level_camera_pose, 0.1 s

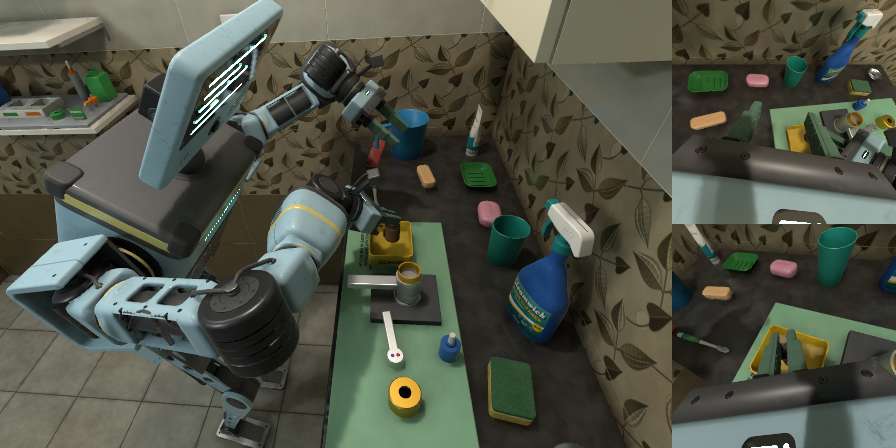R 88 546 619, 72 59 35, 44 0 -90, 10. L 107 402 736, 72 61 -32, -41 0 -91, 60. Base. Camera 662, -5 67 74, 100 7 0
R522637405572559535544500410010 L527600434572561468459500409060 B500500500

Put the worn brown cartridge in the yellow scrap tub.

R522643404573559535544500410001
